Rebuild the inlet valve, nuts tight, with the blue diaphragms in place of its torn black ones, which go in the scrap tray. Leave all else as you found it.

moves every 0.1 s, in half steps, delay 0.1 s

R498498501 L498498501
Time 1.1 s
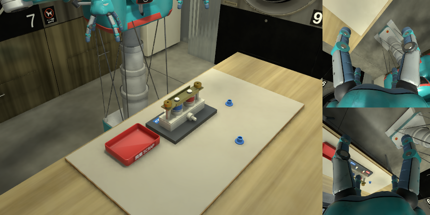C535 R448603511499600500570500571126t500427623i572500623m500572623r428500623e379567507 L529588554499600500429500429126t500573623i573500623m500427623r427500623e564550616

B500500497
B500500488
B500500473
B500499460
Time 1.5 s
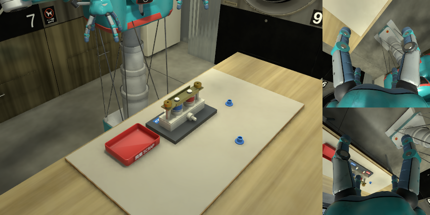C535 R446604512499600500572500570126t500427623i572500623m500572623r428500623e377567508 L527588553499600500428500431126t500573623i573500623m500427623r427500623e564550615

L496496501 B500498450
R498498501 B500497441
B500495433
R497498500 B500493428
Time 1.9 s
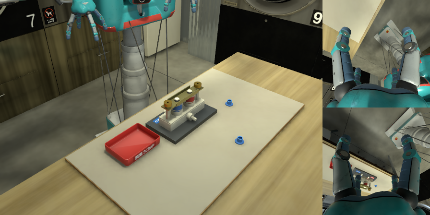C535 R429603516499600500582500558126t500427623i572500623m500572623r428500623e362567521 L515588544499600500418500443126t500573623i573500623m500427623r427500623e562550601

L498498501 B500491426
B501489425
B501487425
B501485431
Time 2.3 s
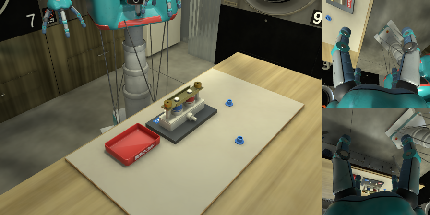C535 R405603527499600500593500538126t500427623i572500623m500572623r428500623e342567547 L496588535500600500407500463126t500573623i573500623m500427623r427500623e554550580

L500496500 B502482436
B503480441
B503478455
B503477470
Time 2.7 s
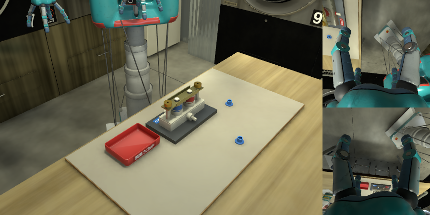C535 R388604540500600500598500520126t500427623i572500623m500572623r428500623e329567573 L478588531500600500402500481126t500573623i573500623m500427623r427500623e544550563

R503496500 L506498501 B503476479
B503475492
B506474499
R502496503 B515474501
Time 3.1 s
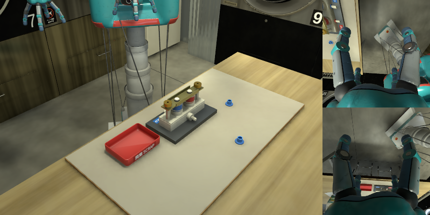C535 R384604543500600501599500514126t500427623i572500623m500572623r428500623e326567581 L474588528500600501401500486126t500573623i573500623m500427623r427500623e540550557

R500498500 B527473512
L501502492 B539474519
B548475521
B555476522
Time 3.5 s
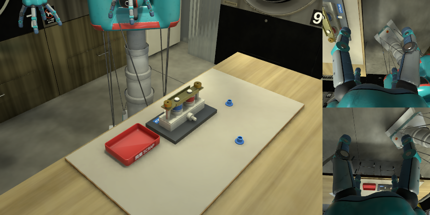C535 R383603532500600500599500511126t500427623i572500623m500572623r428500623e326567575 L472588516500600500401500489126t500573623i573500623m500427623r427500623e539550544

B561478523
B565479524
R502498496 L502500496 B567480524
R502498499 B566481524
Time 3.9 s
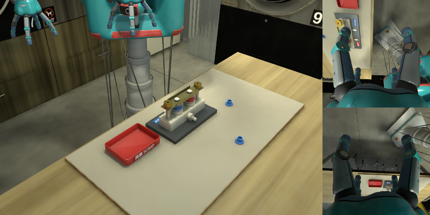C535 R385603507500600501599500511126t500427623i572500623m500572623r428500623e328567551 L475588490500600500401500490126t500573623i573500623m500427623r427500623e541550519

B563482524
B558483525
B550484525
B540484525
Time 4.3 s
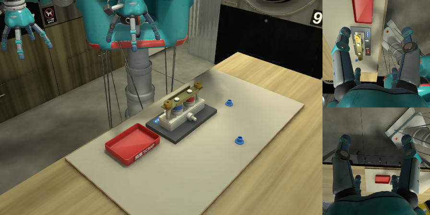C535 R388604482500600501599500511126t500427623i572500623m500572623r428500623e331568525 L478588465500600501401500490126t500573623i573500623m500427623r427500623e544550493

B529485525
B517485525
B507485529
B502485532
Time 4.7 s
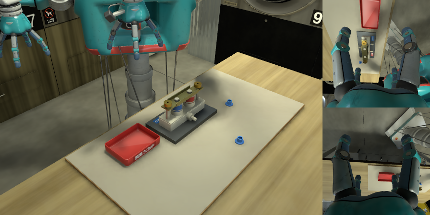C535 R391604470500600501599500513126t500427623i572500623m500572623r428500623e333567511 L481588455500600501401500487126t500573623i573500623m500427623r427500623e546550482

B501487534
R500498500 B501488544
L502498499 B501489556
B501490564
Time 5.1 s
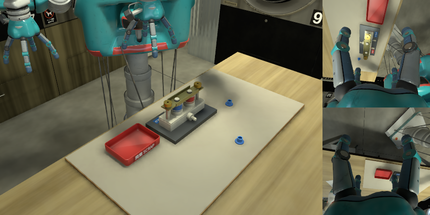C535 R401603461500600500597500525126t500427623i572500623m500572623r428500623e338568495 L492588457500600500403500475126t500573623i573500623m500427623r427500623e553550490

B501492567
R500498500 B501495566
L501498502 B502497561
B502499553
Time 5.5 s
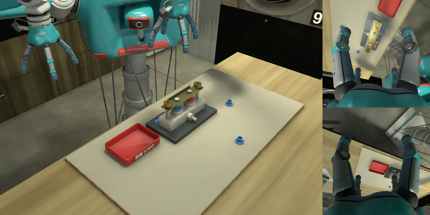C535 R420603449499600500590500544126t500427623i572500623m500572623r428500623e351568470 L510588463500600500410500457126t500573623i573500623m500427623r427500623e563550507

L500498500 B503500541
B503502525
R498498501 L497498500
L496498501
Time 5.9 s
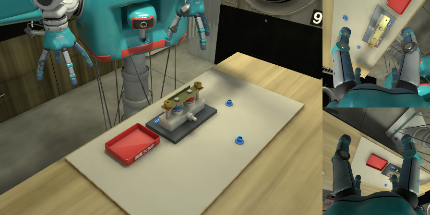C535 R431604443499600500585500553126t500427623i572500623m500572623r428500623e362568456 L519588467499600500415500448126t500573623i573500623m500427623r427500623e568550518

R495496506 L495496503
hold
R500498500
hold
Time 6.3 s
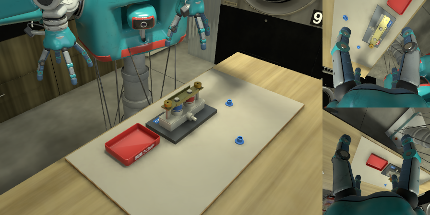C535 R431603443499600500585500553126t500427623i572500623m500572623r428500623e362567455 L519588467499600500415500448126t500573623i573500623m500427623r427500623e568550518

hold
B500500500
R498504501 L498504501
R500516500e498510501 L500516500e502518499
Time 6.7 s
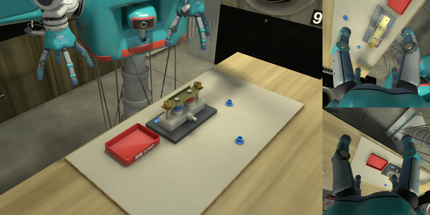C535 R431604443499600500585500553126t500427623i572500623m500572623r428500623e362567455 L519588467499600500415500448126t500573623i573500623m500427623r427500623e568550518

R500532500e498518504 L500532500e502532499
R498544501e498530504 L501546502e503546498
R500550503e497536502 L500550503e505550497
R500544503e498534501 L498542501e505544497
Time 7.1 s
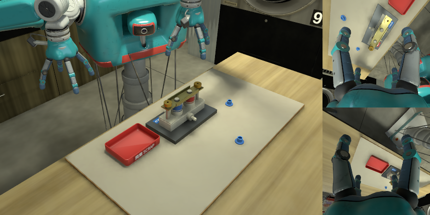C535 R431612443499600500585500553126t500427623i572500623m500572623r428500623e361571456 L519597467500600500415500448126t500573623i573500623m500427623r427500623e569556518

R498530501e498526501 L498530501e500534497
R498532501500500500500e498528501 L498532501e500536497
R501536502e500532500 L500538503e503540498
R501538502e500534500 L500538500e503542498
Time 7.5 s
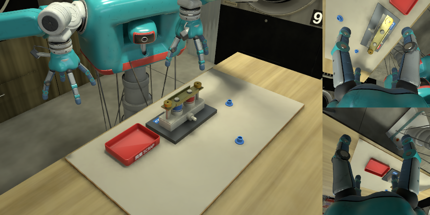C535 R431621443499600501585500553126t500427623i572500623m500572623r428500623e361578456 L519605467499600500415500448126t500573623i573500623m500427623r427500623e569565517

R498538501e500534503 L498536501e502542496
R498532501e498532504 L500530503e502540496
R498518501e500520503 L500516503e503528498
R500502503 Le500506500
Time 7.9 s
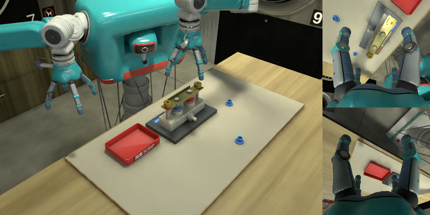C535 R431629443499600501585500553126t500427623i572500623m500572623r428500623e361585456 L519613467499600500415500448126t500573623i573500623m500427623r427500623e570574516

hold
hold
hold
hold
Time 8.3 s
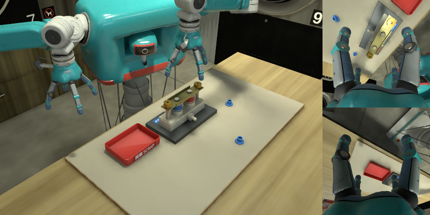C535 R431628443499600500585500553126t500427623i572500623m500572623r428500623e361586457 L519613467499600500415500448126t500573623i573500623m500427623r427500623e570574516

R504498502499498498500t500507500i493500500m500493500r507500500 L500500503500506500500t500492500i492500500m500508500r508500500
R512498504499494498500t500512500i488500500m500488500r512500500 L500502507500512500500t500488500i488500500m500512500r512500500
R527498508499488498500t500511500i489500500m500489500r511500500 L504504509499522498500t500489500i489500500m500511500r511500500
R540500508500484500500t500509499i490500499m500490499r510500499 L505508511499532498500t500491499i489500499m500511499r511500499
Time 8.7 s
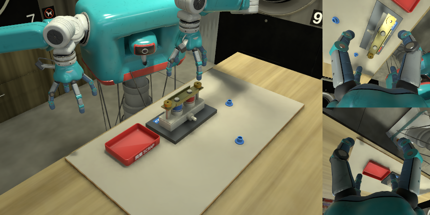C535 R433628444500600500583500555113t500437624i563500624m500563624r437500624e362587455 L519614467500600500412500453113t500563623i563500624m500437624r437500624e570575517

R554500511500478500500t500506500i490500500m500490500r510500500e559530448 L508512514500542500500t500494500i489500500m500511500r511500500
R562500512498474501500t500505500i489500500m500489500r511500500e566510451 L510514517500552500500t500495500i489500500m500511500r511500500
R568500516498472501500t500505500i488500500m500488500r512500500e569500456 L512514521500556500500t500495500i488500500m500512500r512500500e521500512
R568500516500470500500t500506500i489500500m500489500r511500500e570494460 L511516522500558500500t500494500i488500500m500512500r512500500e519496513
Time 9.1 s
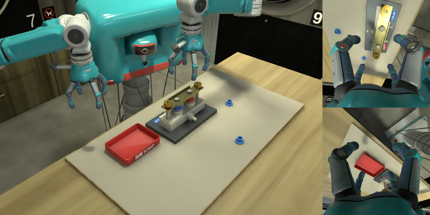C535 R445629446499600500573501569092t500445623i551500623m500551623r449500623e373593445 L521617470500600500401500485092t500555623i550500623m500450623r450500623e574577518

R568500516502470499500t500508500i489500500m500489500r511500500e567490467 L509514520500558500500t500492500i489500500m500511500r511500500
R568500516500472500500t500509500i495500500m500495500r505500500e571494469 L509516520500558500500t500491500i495500500m500505500r505500500
R569500515499472498500t500509500i495500500m500495500r505500500e573490475 L509516520500558500500t500491500i496500500m500504500r504500500
R569500515499472498500t500509500e574490480 L509516520500558500500t500491500
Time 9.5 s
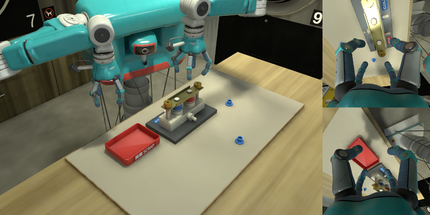C535 R460630449499600500556500583072t500455623i540500623m500540623r460500623e389591437 L524621474500600499404500528072t500545623i540500623m500460623r460500623e578578520

R568500516500472500500t500501500i494500499m500494499r506500499 L509514520502558499500t500498500i493500499m500507499r507500499
R568500516500470500500t500505499i489500498m500489498r511500498 L512516521502558499500t500497500i499500500m500501500r501500500
R569500515500470500500t500502500i498500500m500498500r502500500e572492488 L512516521500558500500t500498500
R569500515500472500500i503500501m500503501r497500501e570484495 L511516522500560500500
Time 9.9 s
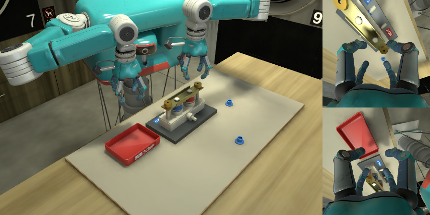C535 R475630452499600500536500593058t500461623i533500622m500533622r467500622e405591433 L526625478500600500425500566062t500539623i536500623m500464623r464500623e582582522

R568500516499472498500e568492499 L509514520500560500500
R568500516500470497500 L509514520500558500500
R568500516502472499500i502500500m500502500r498500500 L509516520502556499500
R566500514500474500500 L509514520502554499500
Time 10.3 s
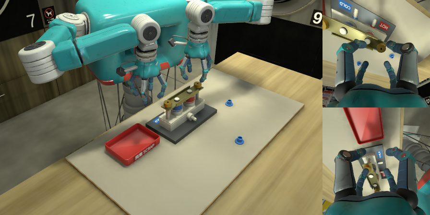C535 R490631454500600500515500599061t500462623i537500624m500537624r463500624e421589432 L528628483500600500460500592062t500538623i537500623m500463623r463500623e586586525

R556500514499476498500 L507512517500548500500
R545498512499480498500 L505508514500540500500
R530498508500486500500 L504504509500526500500
R518498504500492500500 L502502506500516500500
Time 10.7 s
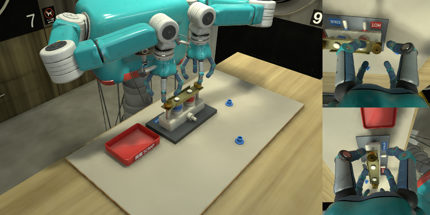C535 R502631457500600500499500600062t500462623i538500623m500538624r462500623e434590434 L530631486500600500492500600062t500538623i537500623m500463623r463500623e589589527

R507498503 L501500504
hold
hold
hold
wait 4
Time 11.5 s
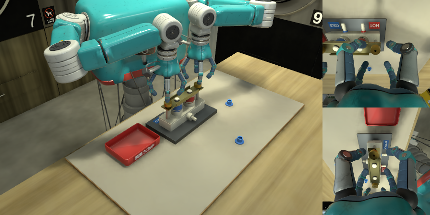C535 R503632457500600500497500600063t500462623i538500623m500538624r462500623e436590434 L530632486500600500496500600062t500538623i537500623m500463623r463500623e590590527

hold
R500494503 L498496501
hold
L498496504
hold
L498496501
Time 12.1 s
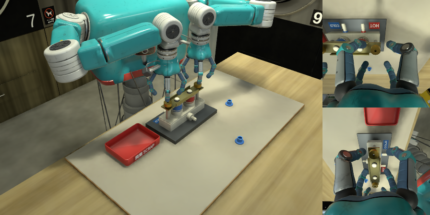C535 R503631457500600500497500600063t500462623i538500623m500538624r462500623e436590434 L530632486500600500497500600062t500538623i537500623m500463623r463500623e589590527

R498498501500502500500t500505500i495500500m500495500r505500500 L500496500500502500500t500495500i496500500m500504500r504500500
R500500500500516500500t500512500i488500500m500488500r512500500 L500498500500516500500t500488500i489500500m500511500r511500500
R500504500500534500500t500504499i494500499m500494499r506500499 L500502500500534500500t500496499i494500499m500506499r506500499
R502510499500562500500t500502500i497500500m500497500r503500500 L499506498500560500500t500498500i497500500m500503500r503500500
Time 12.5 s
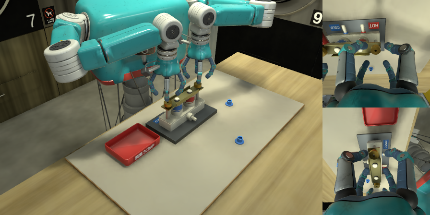C535 R503632457500600500505500600048t500469623i531500624m500531624r469500624e436590434 L530632486500600500505500600049t500530623i532500623m500468623r468500623e589590527

R502516496500586500500t500502499i497500499m500497499r503500499 L499510498500582500500t500498500i498500500m500502500r502500500
R504520495499590498500t500507499i492500498m500492498r508500498 L499514498500586500500t500494499i493500499m500507499r507500499
R504524495500578500500t500505500i495500500m500495500r505500500 L500516497500578500500t500497500i497500500m500503500r503500500
R502524499500546500500t500503501i496500501m500496501r504500501 L500520500500548500500t500495500i495500500m500505500r505500500
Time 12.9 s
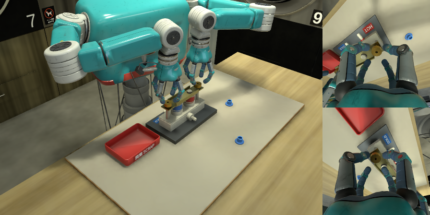C535 R504636456500600500559500580039t500473622i526500622m500526622r474500622e436591434 L531634485500600500558500582041t500527623i527500623m500473623r473500623e589593527

R500522500500516500500t500503501i497500501m500497501r503500501 L498522501i496500501m500504501r504500501
R500514503t500504500i496500500m500496500r504500500 L498514501t500496500i496500500m500504500r504500500
Rt500505500i495500500m500495500r505500500 Lt500495500i495500500m500505500r505500500
Rt500505500i495500500m500495500r505500500 Li495500500m500505500r505500500
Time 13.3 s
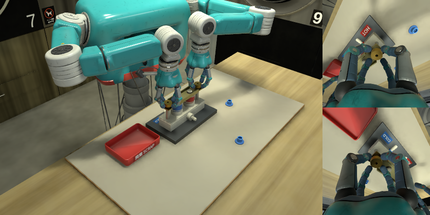C535 R504640456500600500570500572031t500477623i522500623m500522623r478500623e436593434 L531638485499600500568500573032t500523623i523500623m500477623r477500623e589596527

Rt500505500i495500500m500495500r505500500 Lt500495500i495500500m500505500r505500500
Rt500500499i499500500m500495500r505500500 Lt500501500i495500500m500505500r503500500
Rt500502499i498500499m500498499r502500499 Lt500501500i494500500m500506500r500500499
R498498501500492500500t500506498i492500497m500493497r507500497 Lt500495498i495500497m500505497r507500497
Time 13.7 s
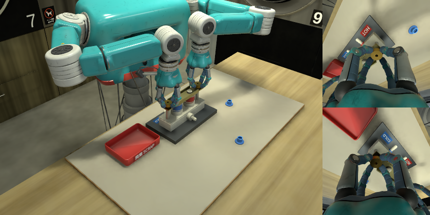C535 R504640456500600500570500572026t500479623i520500624m500518624r481500624e436593434 L531638485499600500568501573026t500521623i519500624m500481624r480500624e589596527

R498498501500452500500t500511495i485500493m500487493r513500493 Lt500490496i488500494m500512494r513500494
R498496501500408500500t500511495i484500493m500486493r515500493 Lt500489495i486500492m500514492r516500493
R498496501497388500500m500486493 Lt500490496
R498496501497384500500i485500493m500486493r514500493
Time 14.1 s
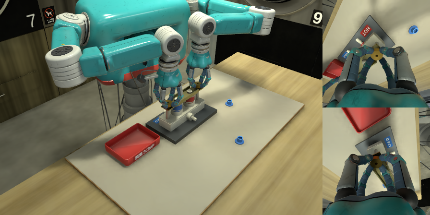C535 R504640456500600500531500595023t500481623i519500623m500518623r482500623e436594434 L530639485499600500568500573023t500519623i517500623m500483623r481500623e589596527

R498496501500382500500i484500493m500485493
R498496501500382500500t500511495i484500492r515500493
R498496501500382500500m500485492
R500496500500382500500t500512495i482500491m500484492r516500492
